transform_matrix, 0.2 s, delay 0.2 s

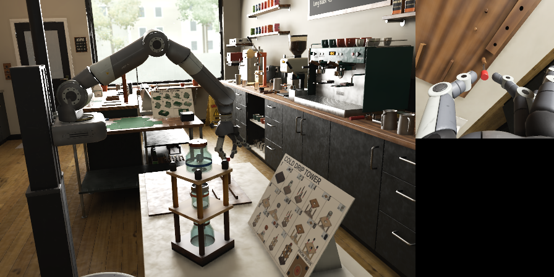R 709 -31 933, 4 2 -100, 90 43 5, 32, tips 0 -29 175, 30 125 157, 0 26 178, -30 121 160. Base. Camera 119 -1527 1427, 30 92 -25, 95 -32 -4
matrix: -0.433 0.900 0.041 0.709 0.901 0.433 0.020 -0.031 0.000 0.046 -0.999 0.933; gripper: 0.032; thumb: 0.000 -0.029 0.175; index: 0.030 0.125 0.157; middle: 0.000 0.026 0.178; ring: -0.030 0.121 0.160
base: 0.000 0.000 0.000

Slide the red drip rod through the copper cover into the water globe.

matrix: -0.434 0.900 0.043 0.709 0.901 0.433 0.020 -0.031 0.000 0.047 -0.999 0.930; gripper: 0.019; thumb: 0.000 -0.023 0.175; middle: 0.000 0.019 0.178; ring: -0.030 0.124 0.157
